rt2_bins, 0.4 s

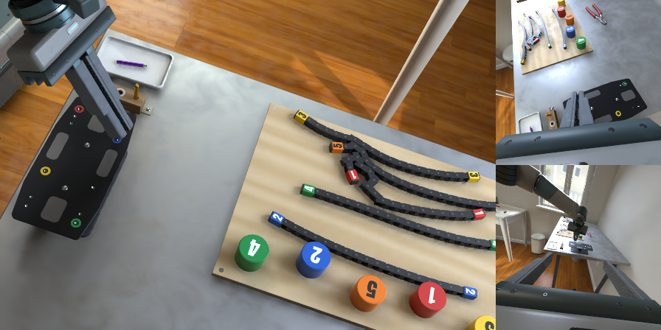R 597 -64 242, 65 70 -30, 75 -65 12, 128. L 904 297 83, 41 39 -82, 69 -73 -1, 5. Camera 1411 152 839, -45 32 -83, 31 93 19

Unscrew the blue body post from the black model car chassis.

0 128 128 128 128 128 128 0 128 128 129 128 127 141 255
